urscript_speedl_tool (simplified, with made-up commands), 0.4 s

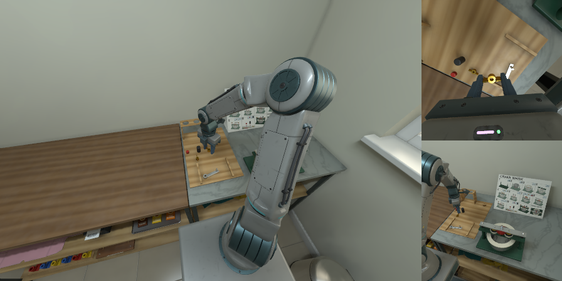R -9 562 483, 0 100 1, 75 0 -66, 39. Base. Head -14 46. Camera 696, 0 72 70, 100 0 0

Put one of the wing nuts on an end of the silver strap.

speedl(in_tool([0.120, 0.210, -0.100, 0.01, 0.00, -1.08]), a=5)
rq_move(184)
set_base([0.000, 0.000, 0.000])
set_head([0.00, 0.00])
